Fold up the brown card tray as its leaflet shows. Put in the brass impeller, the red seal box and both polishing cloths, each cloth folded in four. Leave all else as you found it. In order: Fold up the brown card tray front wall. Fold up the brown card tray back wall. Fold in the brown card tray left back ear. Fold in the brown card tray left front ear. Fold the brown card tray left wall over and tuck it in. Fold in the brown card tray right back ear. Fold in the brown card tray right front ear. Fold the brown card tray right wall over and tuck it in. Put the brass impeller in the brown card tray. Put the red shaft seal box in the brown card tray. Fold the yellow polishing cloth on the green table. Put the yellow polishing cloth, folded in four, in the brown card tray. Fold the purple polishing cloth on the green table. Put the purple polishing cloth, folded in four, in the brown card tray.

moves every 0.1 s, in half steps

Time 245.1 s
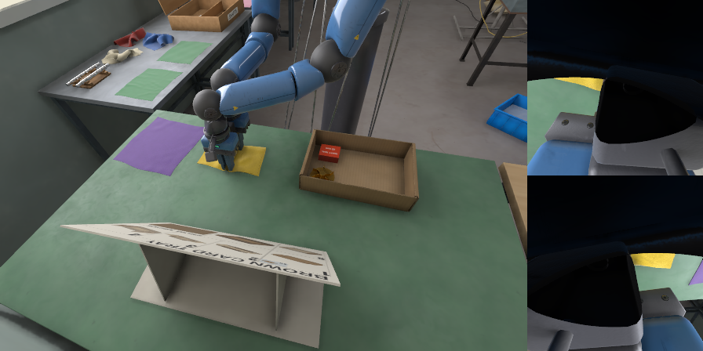C550 R465644404499600497403500526010e494580480 L459643381501600502596500474011e534575402

hold
R500508500503500499504
hold
R501508503502500501504
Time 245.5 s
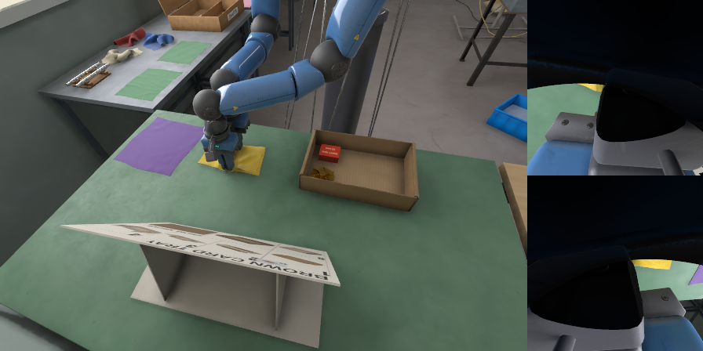C550 R465644404499600497403500526004e494580480 L459643381501600502596500474011e534575402

R499508502500500500500
R499508502501500498504
hold
L501508498502500501497
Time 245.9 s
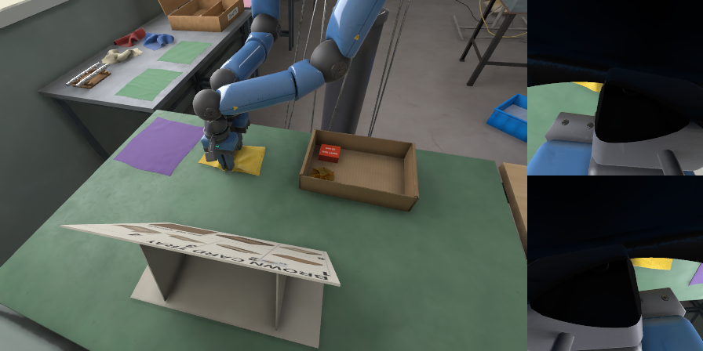C550 R465644404499600497403500526004e494580480 L459643381501600502596500474011e534575402

hold
hold
R500506504502500501490 L501506498500500500490
R500502504 L501504498
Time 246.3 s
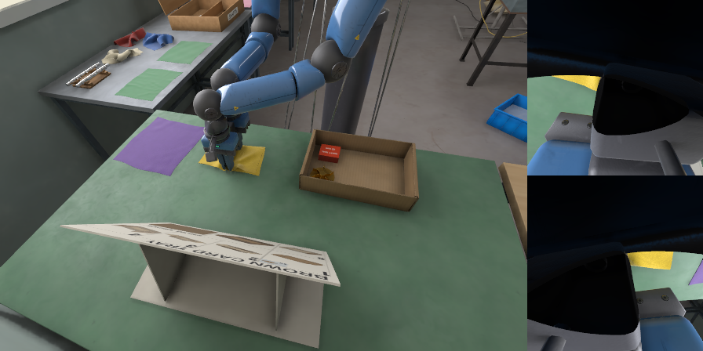C550 R465644404499600497403500526003e494580480 L459643381500600503596500474008e534575402

hold
hold
L500504496
R500500504
R500496504 L500500496
